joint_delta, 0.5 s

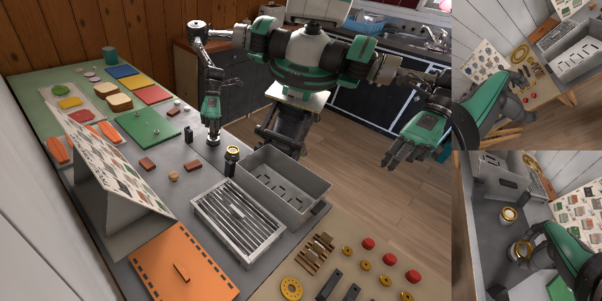R joints 96 73 -99 126 64 -48 31, 463 -185 65, 0 0 -100, 86 51 0, 42, tips 15 17 124, 23 74 125, 5 74 125, -10 42 56, -22 42 51. L joints 87 91 -61 110 93 -70 4, 476 397 235, 0 1 -100, -97 26 0, 64, tips 15 -7 125, 24 -86 126, 6 -86 125, -10 -40 66, -22 -39 59. Torso joints 228. Base. Camera 1133 233 638, -67 -36 -65, -52 85 7

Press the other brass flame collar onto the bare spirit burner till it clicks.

R475491491488467522513485t502524495i499488497m500488496r500500500l501500500 L500500500500500500500501t500500500i500500500m500500500r500500500l500500499 B500500500
